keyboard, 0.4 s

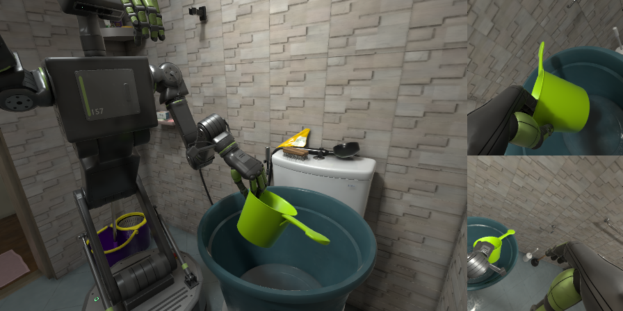R -188 -76 601, 0 100 0, 65 0 -76, 96, tips 15 -12 123, 21 106 124, 4 106 125, -13 107 122, -28 104 102. L 27 342 613, 13 99 9, -78 4 63, 0, tips 15 -39 123, 18 -52 125, 3 -54 125, -13 -59 121, -29 -58 109. Camera 1153, -2 33 94, 100 5 0

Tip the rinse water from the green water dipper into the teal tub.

L> a15 f15 s16 k5 e2 j4
